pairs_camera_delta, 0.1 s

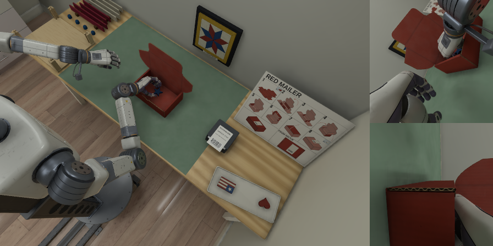R -159 -177 1168, 67 33 66, 16 -94 31, 39, tips 15 20 124, 21 74 125, 4 74 125, -12 74 122, -27 76 110. L -374 -297 1126, 22 5 97, -97 15 21, 30, tips 15 -24 124, 21 -69 126, 4 -69 125, -12 -70 122, -27 -72 109. Base. Camera 1837, 5 -39 -92

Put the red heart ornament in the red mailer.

R: position x=+2 y=-16 z=-42 rotation rx=+0.1 ry=+0.0 rz=+0.0 thumb thumb_x=+0 thumb_y=+0 thumb_z=+0 index index_x=+0 index_y=+0 index_z=+0 middle middle_x=+0 middle_y=+0 middle_z=+0 ring ring_x=+0 ring_y=+0 ring_z=+0 little little_x=+0 little_y=+0 little_z=+0 | L: position x=+0 y=+0 z=+0 grip=-1 thumb thumb_x=+0 thumb_y=+0 thumb_z=+0 index index_x=+0 index_y=+0 index_z=+0 middle middle_x=+0 middle_y=+0 middle_z=+0 ring ring_x=+0 ring_y=+0 ring_z=+0 little little_x=+0 little_y=+0 little_z=+0 | base forward=+0 left=+0 turn_left=+0.0
